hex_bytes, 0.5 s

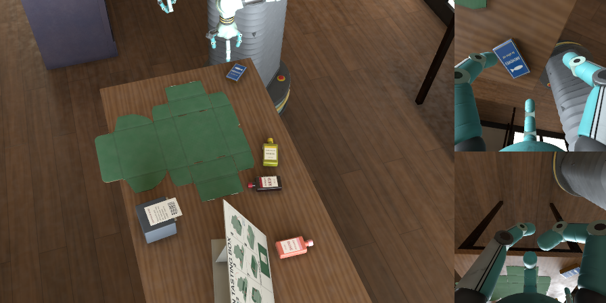R -260 1435 1905, 0 100 0, 98 0 -18, 9, tips 0 0 146, 16 10 108, -16 9 108. L 9 1456 1663, 0 100 -1, -91 0 41, 101, tips 0 59 146, 51 -29 146, -51 -30 146. Base. Camera 1586, 1 80 61, 100 -1 0

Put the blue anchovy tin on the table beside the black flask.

8008037FF800800800EF88008008008008008008008008007FD7FF7FE80080080049E8008008008008008008008008007A6A5973B
